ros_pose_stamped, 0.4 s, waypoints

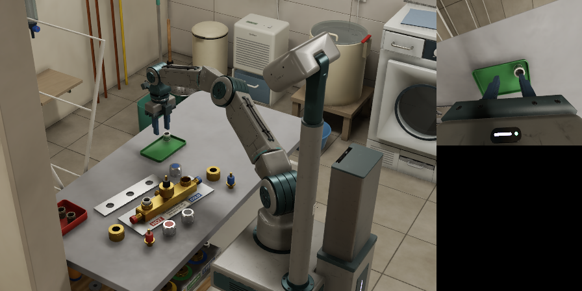R 698 -253 67, -1 1 -100, -17 -99 -1, 42. Base. Camera -638 1404 1387, 46 -70 -55, -84 -55 0
pose: {position: {x: 0.6976, y: -0.2526, z: 0.0665}, orientation: {x: -0.996, y: 0.085, z: 0.005, w: 0.004}}
gripper: {position: 0.0419}
base: {forward: 0.0000, left: 0.0000, turn_left: 0.000}

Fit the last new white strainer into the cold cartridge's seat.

pose: {position: {x: 0.6996, y: -0.2772, z: 0.0599}, orientation: {x: -0.996, y: 0.085, z: 0.004, w: 0.002}}
